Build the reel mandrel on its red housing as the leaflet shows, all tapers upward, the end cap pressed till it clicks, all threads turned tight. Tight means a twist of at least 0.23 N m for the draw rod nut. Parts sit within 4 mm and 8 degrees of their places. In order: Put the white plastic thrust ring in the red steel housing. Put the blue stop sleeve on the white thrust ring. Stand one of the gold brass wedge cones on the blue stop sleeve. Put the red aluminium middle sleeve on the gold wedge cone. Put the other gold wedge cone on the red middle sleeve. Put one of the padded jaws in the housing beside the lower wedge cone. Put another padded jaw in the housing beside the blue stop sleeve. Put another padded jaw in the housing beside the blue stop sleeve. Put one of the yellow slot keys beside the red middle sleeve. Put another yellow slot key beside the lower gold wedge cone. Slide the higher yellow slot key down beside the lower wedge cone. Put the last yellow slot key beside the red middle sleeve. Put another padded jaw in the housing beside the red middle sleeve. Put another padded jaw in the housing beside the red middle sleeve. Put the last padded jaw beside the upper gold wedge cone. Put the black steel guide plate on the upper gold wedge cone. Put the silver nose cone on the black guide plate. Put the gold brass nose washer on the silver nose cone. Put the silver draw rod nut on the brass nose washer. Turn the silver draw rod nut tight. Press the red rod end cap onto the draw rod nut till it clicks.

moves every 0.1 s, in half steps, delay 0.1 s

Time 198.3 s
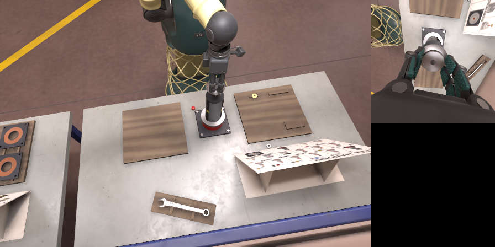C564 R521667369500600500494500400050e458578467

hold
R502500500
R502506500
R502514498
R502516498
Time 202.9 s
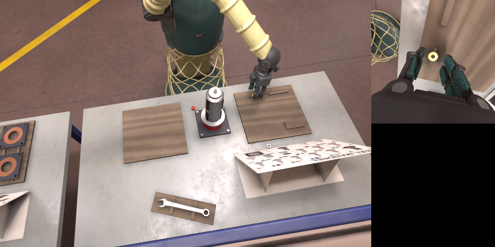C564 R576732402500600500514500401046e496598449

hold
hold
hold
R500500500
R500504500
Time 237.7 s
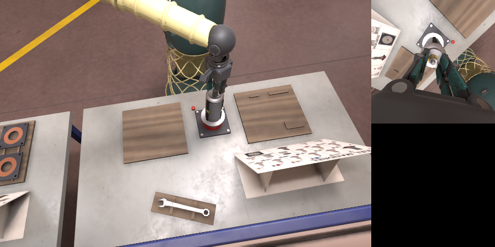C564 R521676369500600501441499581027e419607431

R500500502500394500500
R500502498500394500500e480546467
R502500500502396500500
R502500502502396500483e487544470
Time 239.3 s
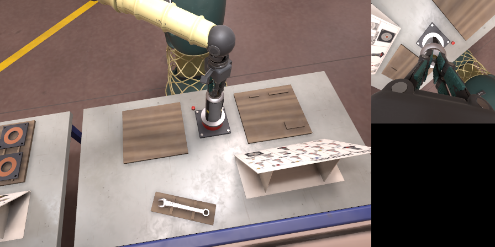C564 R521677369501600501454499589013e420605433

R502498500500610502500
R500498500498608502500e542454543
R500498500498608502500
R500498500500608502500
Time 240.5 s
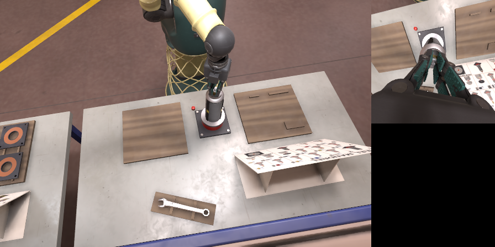C564 R521677369502600501590499457013e458580463

R498496500500608502500
R498496500498608502500
R500496500499608504500
R500496500499608504500e594510540
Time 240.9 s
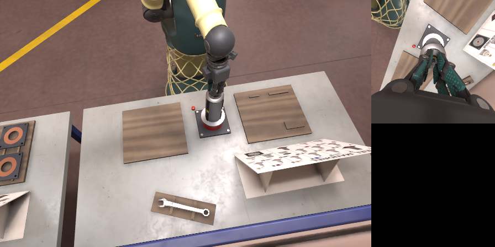C564 R521677369502600501528501404013e477578473

R498496500498578502500
R498496500498534500500
hold
hold
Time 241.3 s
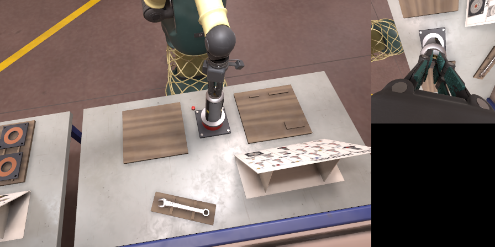C564 R521677369501600501473501404013e490580478

R500500500500500500500
hold
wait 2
R500498500500500500514e491498497
R498496500500496502500e476496492
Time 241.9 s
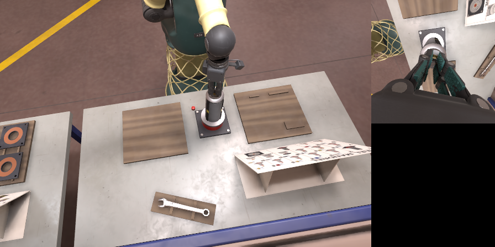C564 R521677369501600501472501404013e490580478

R498496500500472502500e448492481
R500498500500444500500
R500500500500428498500
R502500502500414500500e425498466
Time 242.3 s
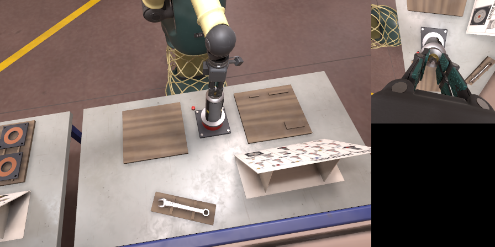C564 R521677369500600501500501400027e481578475

R502500502500402500500
R500500500502398500500
R498500500502396500500e414512452
R500500500500396500500
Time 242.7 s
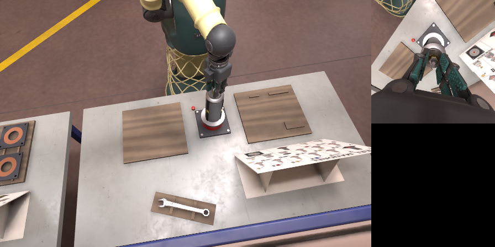C564 R521677369500600501568501427027e464579467

R502500500500394500500
R502500500502396500500e424530448
R502500500502396500500
R500502498502396500500
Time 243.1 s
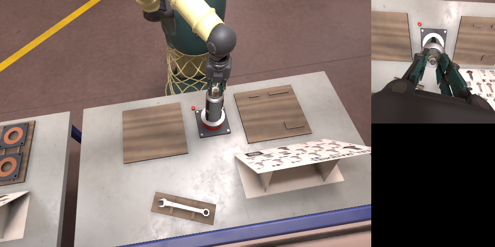C564 R521676369500600501600500499027e447583456

R500500502500396500500e436538450
R502500502500394498500
R500500500502396498500
R500502500502404500500
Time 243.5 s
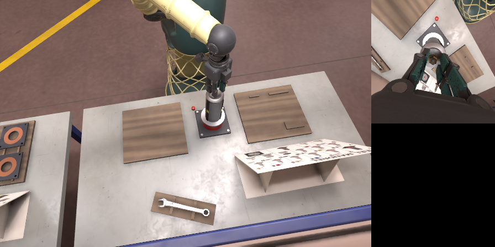C564 R521676369501600501570499572027e432592445

R502500500500410500500
R502500502500408500500
R500500502500402500500
R500502500500398500500
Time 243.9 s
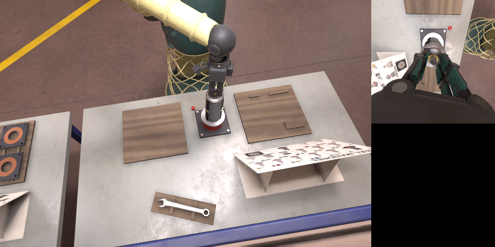C564 R521676369500600501505499600027e425600438

R502502500500396500500
R502500502500396500500e473548462
R502500502500394500500
R500502500502394500500
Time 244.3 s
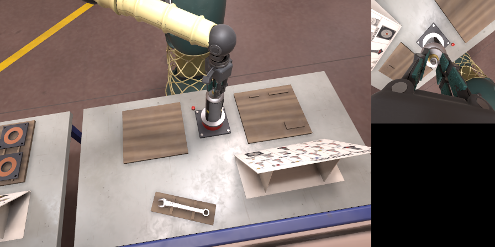C564 R521676369500600500432500573027e418609430

R502500500502396500500e482546467
R502500502500396500500
R500500500500394500482e485544470
R500500500500422500500
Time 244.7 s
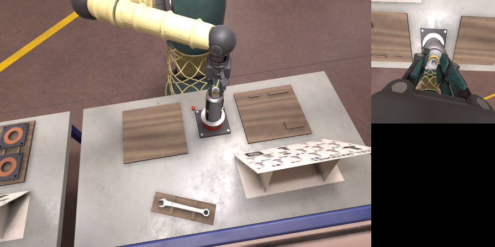C564 R521676369500600501400500501027e414619423

R500502500500466500500
R502500502500520500500
R502500500500572500500e509472517
R502500500500602500500
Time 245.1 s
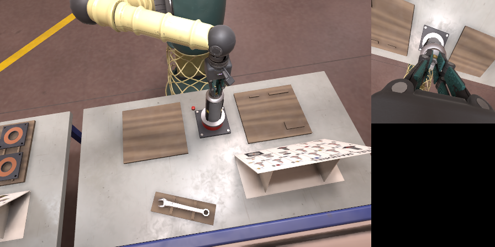C564 R521677369500600501400500491013e413622421

R502500500500610500500e517456529
R502500500500610500500
R502500500500608502500e524456534
R502500500500610502500
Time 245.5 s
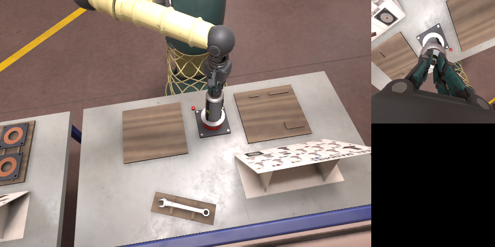C564 R521677369501600501426500568013e416613427

R502500500500608502500e529452538
R502500500498608502500
R502500500498610502500e536452540
R502500500498610502500
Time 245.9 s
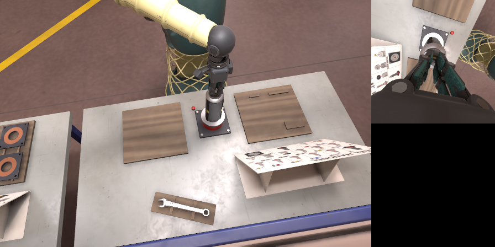C564 R521677369501600501500499600013e423602435

R502500500500608500500
R502498500500610500500e549454546
R502498500500610502500
R502498500498608502500e559458549
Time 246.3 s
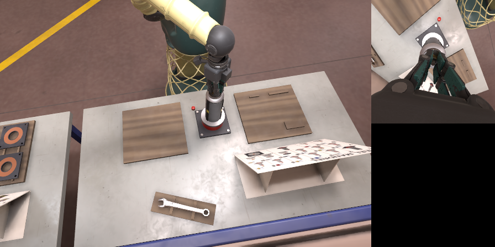C564 R521677369501600501575498566013e432592445

R502498500498608502500
R500498500500608502500
R500498500500608502500
R500498500498608502500e578472551
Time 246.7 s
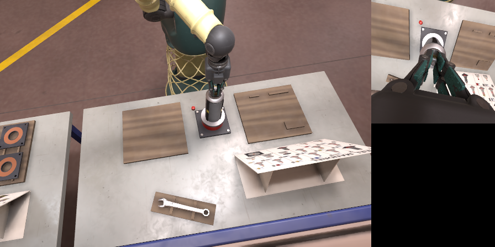C564 R521677369502600502600499490013e445584455

R500498500498608502500
R500498500500608502500
R500498500500608502500e591488547
R500498500501610504500
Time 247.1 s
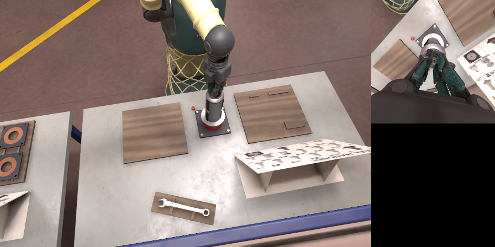C564 R521677369502600501560500420013e463579466

R500496500499610504500e595500544
R500496502499608504500
R500496502498606502500
R500496502498580502500
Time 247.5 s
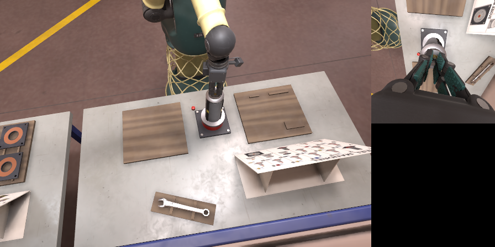C564 R521677369501600501481502402013e483579475

R500496500498536502500
hold
hold
R500496500500500500514e485496497
